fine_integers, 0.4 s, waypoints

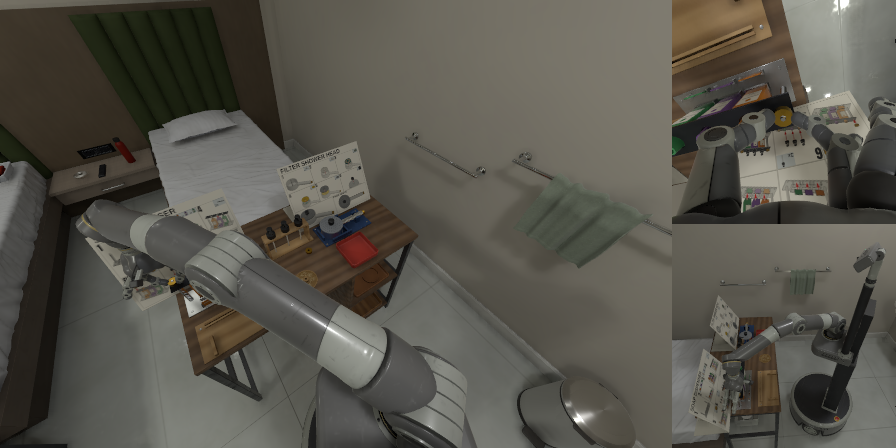R 441 650 146, 1 0 -100, -15 99 0, 21, tips 0 -24 174, 30 113 166, 0 20 176, -30 106 171. Base. Camera 19 151 823, 67 -6 -74, -8 -100 0
44055,65004,14571,-2403,31250,8,2073,0,-2421,17450,3035,11276,16618,0,1981,17648,-3034,10623,17135,0,0,0

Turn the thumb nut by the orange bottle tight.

44183,64985,14653,10418,29564,66,603,0,-645,16767,3034,9965,17420,0,-556,16559,-3034,10834,16976,-11,4,1
